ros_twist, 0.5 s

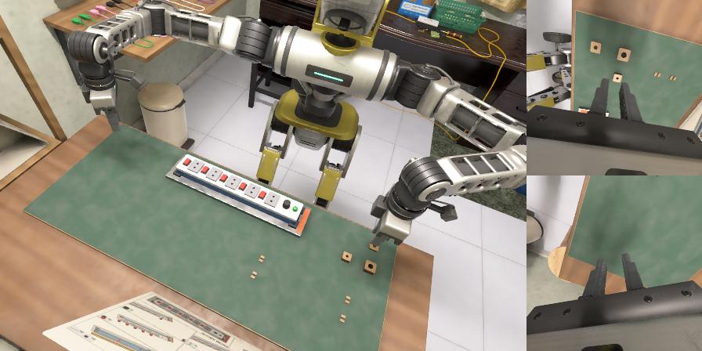R 338 -494 137, 0 1 -100, 84 55 0, 26. L 415 214 133, 0 0 -100, 99 -11 0, 18. Base. Camera 824 10 728, -62 -11 -78, -31 94 11

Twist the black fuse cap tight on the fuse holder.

right_twist: {linear: {x: 0.000, y: -0.009, z: -0.007}, angular: {x: 0.00, y: 0.00, z: 0.00}}
right_gripper: {position: 0.026}
left_twist: {linear: {x: 0.000, y: 0.000, z: 0.000}, angular: {x: 0.00, y: 0.00, z: 0.00}}
left_gripper: {position: 0.018}
cmd_vel: {linear: {x: 0.000, y: 0.000}, angular: {z: 0.000}}
